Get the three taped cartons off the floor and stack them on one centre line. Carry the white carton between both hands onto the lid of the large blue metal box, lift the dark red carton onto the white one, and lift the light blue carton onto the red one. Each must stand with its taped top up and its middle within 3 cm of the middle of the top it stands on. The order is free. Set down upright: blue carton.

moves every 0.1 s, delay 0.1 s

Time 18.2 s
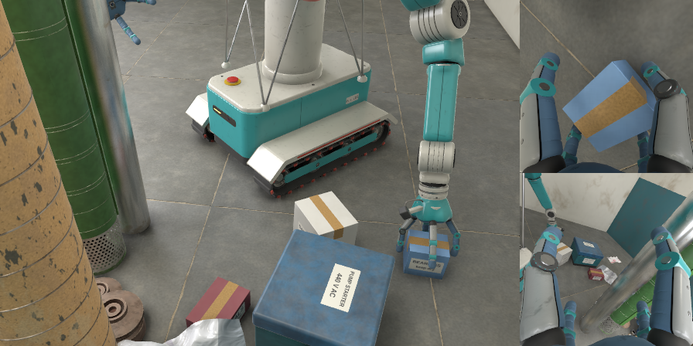C538 R419591523561507421423524442126t500427623i572500623m500572623r428500623e431594622 L594691430502593463402510518110t500565625i574500622m500442626r427500623e593582491

Lm500492498
Lt500501500m500496499
L500492502
L500478506
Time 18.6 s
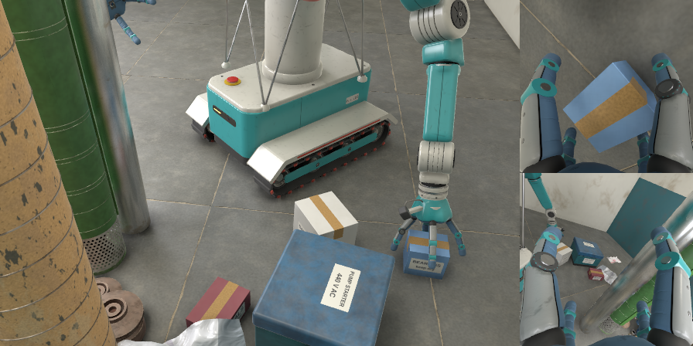C538 R419590523561507421423524442126t500427623i572500623m500572623r428500623e431594622 L594691429502593463402510518126t500573623i573500623m500428623r427500623e593582491

L499465509500501500500e518481525
L496459509500504500500
L493465508500509501500
L491479504501514502500
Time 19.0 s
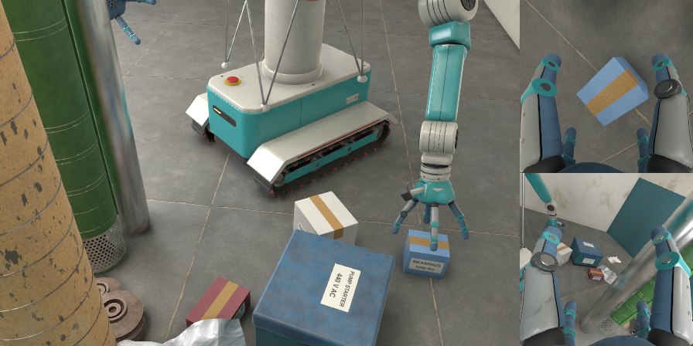C538 R419590523561507421423524442126t500427623i572500623m500572623r428500623e431594622 L593678433502593463403510521126t500573623i573500623m500427623r427500623e600575501

L489490501501518502500
L488494500501519502500
L488495500501518502500
L487494499501518502500
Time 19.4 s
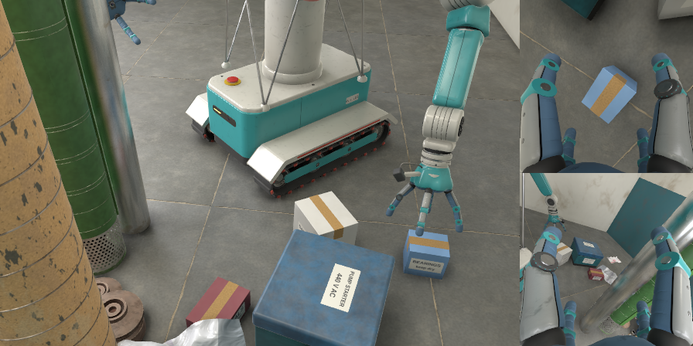C538 R419591523561507421423524442126t500427623i572500623m500572623r428500623e431594622 L588672434490593465411507544126t500573623i573500623m500427623r427500623e608566496

L487494499501518502500
L488494500501518502500
L488494500501519502500
L488494500501519502500
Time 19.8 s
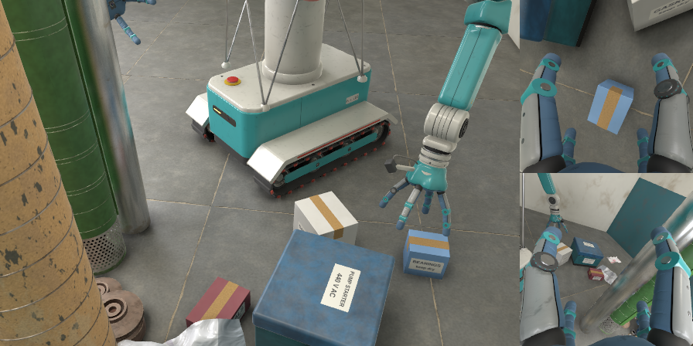C538 R419590523561507421423524442126t500427623i572500623m500572623r428500623e431594622 L582670434479593471426504567126t500573623i573500623m500427623r427500623e612559483

L488494500501518502500
L488494500501518502500
L487493499501518502500
L487493499501518502500
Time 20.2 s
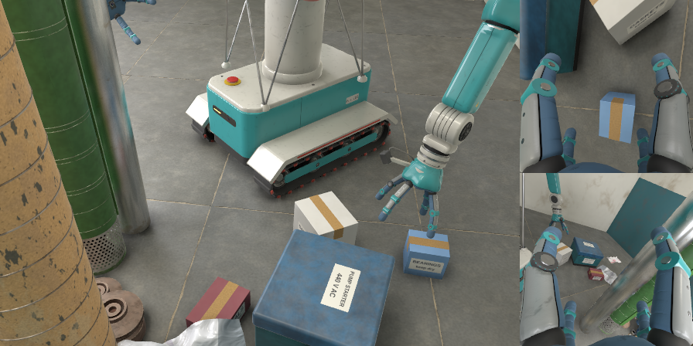C538 R419590523561507421423524442126t500427623i572500623m500572623r428500623e431594622 L576668434469593479448502585126t500573623i573500623m500427623r427500623e611551465

L487494499501518502500
L487494499501518502500
L487494500501519502500
L487494500501519501500
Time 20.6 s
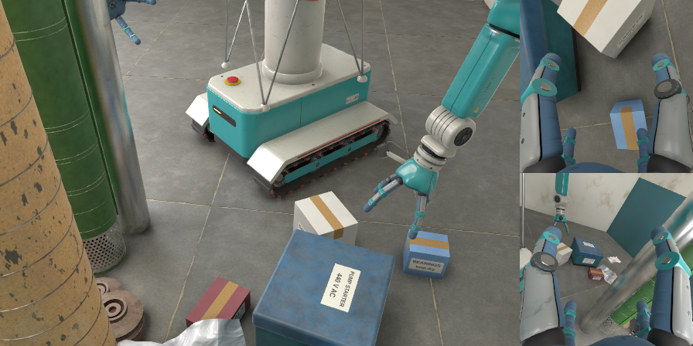C538 R419590523561507421423524442126t500427623i572500623m500572623r428500623e431594622 L571665434463592490473500596126t500573623i573500623m500427623r427500623e604545447

L488493500501518501500
L488493500501518502500
L487494499501518502500
L487494499501518502500
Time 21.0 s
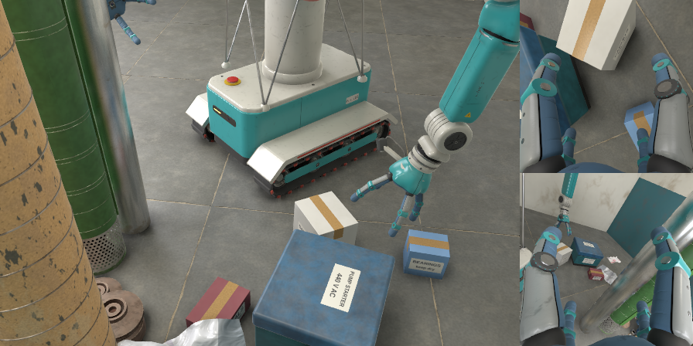C538 R419590523561507421423524442126t500427623i572500623m500572623r428500623e431594622 L565663434459591502501498600126t500573623i573500623m500427623r427500623e595542436

L487494499501518502500
L487494499501518501500
L487494499501518501500
L487495500501518502500
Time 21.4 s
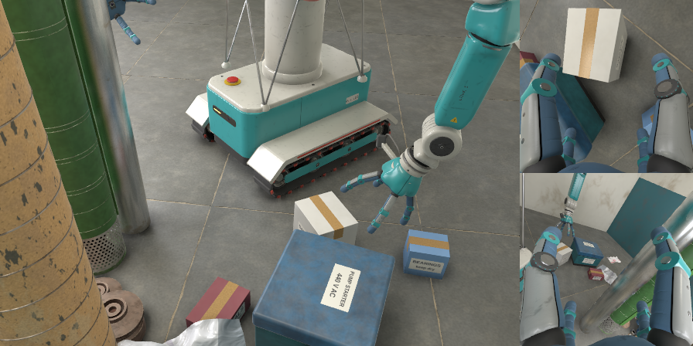C538 R419590523561507421423524442126t500427623i572500623m500572623r428500623e431594622 L559661434459590514528498596126t500573623i573500623m500427623r427500623e587540428

L487497500501519502500
L487498499501519502500
L487500499500518501500
L486502500501518501500
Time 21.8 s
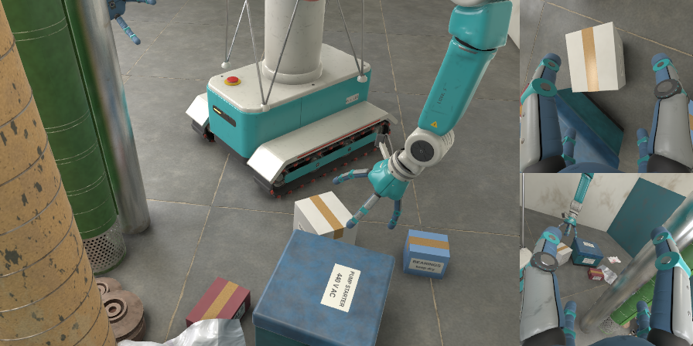C538 R419591523561507421423524442126t500427623i572500623m500572623r428500623e431594622 L553660434463589526554498584126t500573623i573500623m500427623r427500623e579540422

L486503500501518502500
L487503499501518502500
L487504500501518501500
L486504499500518501500
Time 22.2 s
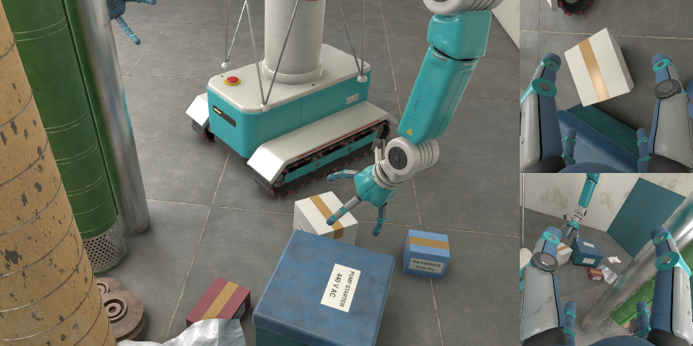C538 R419590523561507421423524442126t500427623i572500623m500572623r428500623e431594622 L548661434469588537575498566126t500573623i573500623m500427623r427500623e570542418

L486507501501518502500
L486513504501517502500
L487518507500513501500
L491521509500506500500
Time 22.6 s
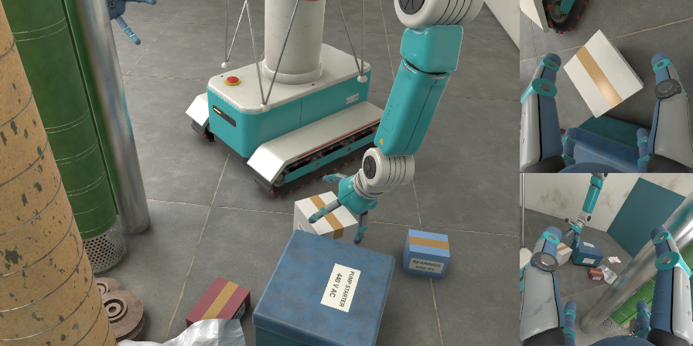C538 R419591523561507421423524442126t500427623i572500623m500572623r428500623e431594622 L542666435478587545590500544126t500573623i573500623m500427623r427500623e561547417

L495518509500502500500
L498509505
L499501501
hold
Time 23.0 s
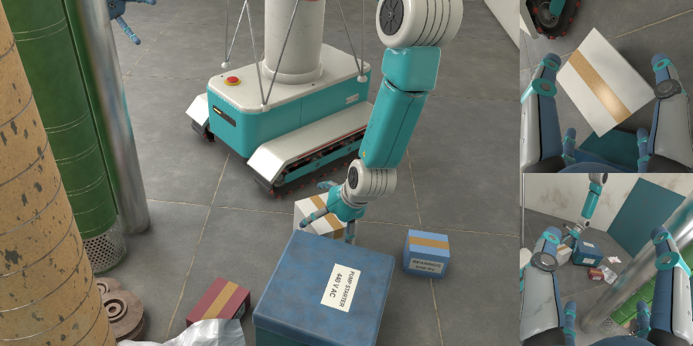C538 R419591523561507421423524442126t500427623i572500623m500572623r428500623e431594622 L539673438481587546593500538126t500573623i573500623m500427623r427500623e557555418

hold
L500499500t500496501i497500501m500502501r503500501
L500501501t500494502i491500503m500508503r509500503
L500504502t500498500i497500500m500502500r503500500
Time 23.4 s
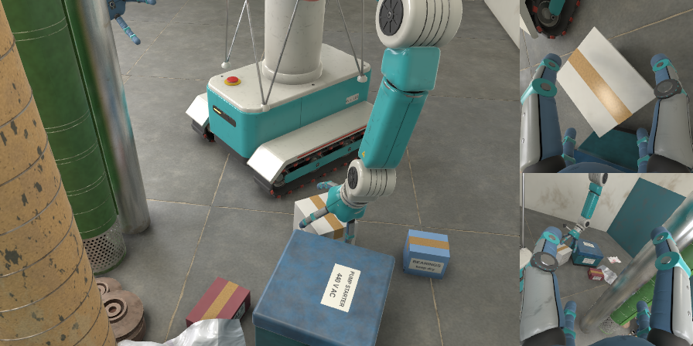C538 R419591523561507421423524442126t500427623i572500623m500572623r428500623e431594622 L539673438481587546592500538126t500571624i572500623m500428623r428500623e557555418

L500504503500499500500t500498500i495500501m500505501r505500501
L500504502t500492502i487500503m500513503r513500503
L500504502t500499500i501500500m500499500r499500500
L499504502t500495501i491500501m500508501r509500501
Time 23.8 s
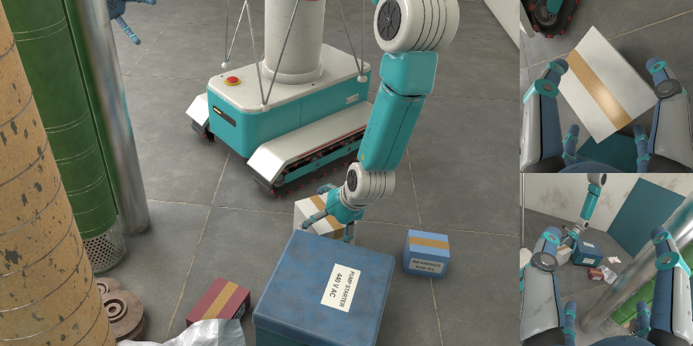C538 R419591523561507421423524442126t500427623i572500623m500572623r428500623e431594622 L539676439481587546592500539114t500565625i562500626m500437626r438500626e557557419

L499504502t500504498i507500497m500494497r493500497
L500504502500499500500t500498500i497500500m500503500r503500500
L500504502t500504498i507500497m500493497r493500497
L500504503i505500498r495500498
